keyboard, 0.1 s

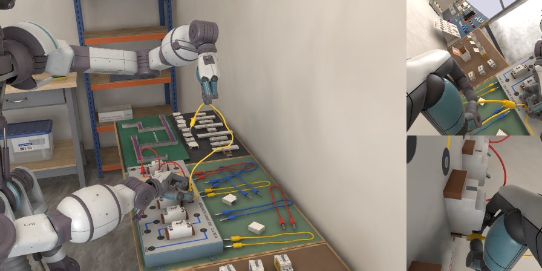R -59 760 1330, 88 42 21, -15 -17 97, 0, tips 23 43 132, 27 70 135, 9 55 79. L -1 467 1407, 0 100 -4, -24 3 97, 0, tips 24 -48 134, 28 -64 136, 9 -56 78. Base. Camera 843, -1 38 92, 100 4 0

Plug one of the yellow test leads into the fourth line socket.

R> a1 f4 s1 e1 j3
